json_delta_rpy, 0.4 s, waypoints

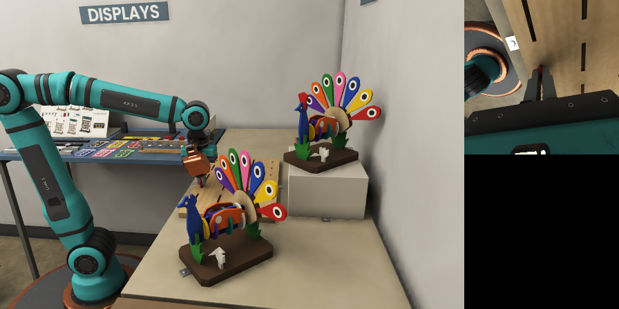R 459 -72 892, 0 0 -100, 92 -40 0, 5. Camera 332 -1068 1351, 22 91 -35, 97 -24 -4

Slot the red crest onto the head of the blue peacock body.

{"arm": {"position": {"x": -2.9, "y": -13.7, "z": 87.8}, "rotation": {"roll": 0.0, "pitch": 0.1, "yaw": 1.5}, "grip": 0.00}}
